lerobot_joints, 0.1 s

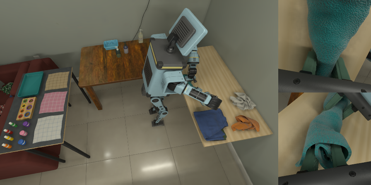R joints 95 40 -138 105 31 17 151, 346 -87 843, 0 84 -54, 57 45 69, 22. L joints 100 6 -129 103 -103 51 13, 332 14 819, 1 -4 -100, -100 -1 -1, 24. Torso joints 503. Base. Camera -337 -923 2207, 5 55 -83, 99 -15 -4
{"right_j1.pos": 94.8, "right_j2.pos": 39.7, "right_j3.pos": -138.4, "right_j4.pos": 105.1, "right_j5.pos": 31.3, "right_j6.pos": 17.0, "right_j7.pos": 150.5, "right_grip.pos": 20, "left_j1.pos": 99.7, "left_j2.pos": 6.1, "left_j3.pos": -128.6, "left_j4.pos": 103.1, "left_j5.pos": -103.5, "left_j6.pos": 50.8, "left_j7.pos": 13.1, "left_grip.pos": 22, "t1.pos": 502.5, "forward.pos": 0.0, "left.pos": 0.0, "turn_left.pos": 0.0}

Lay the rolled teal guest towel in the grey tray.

{"right_j1.pos": 95.0, "right_j2.pos": 39.6, "right_j3.pos": -138.5, "right_j4.pos": 105.2, "right_j5.pos": 31.3, "right_j6.pos": 16.9, "right_j7.pos": 150.7, "right_grip.pos": 27, "left_j1.pos": 99.6, "left_j2.pos": 6.1, "left_j3.pos": -128.6, "left_j4.pos": 103.0, "left_j5.pos": -103.5, "left_j6.pos": 50.8, "left_j7.pos": 13.1, "left_grip.pos": 17, "t1.pos": 502.5, "forward.pos": -0.1, "left.pos": -0.1, "turn_left.pos": 0.0}
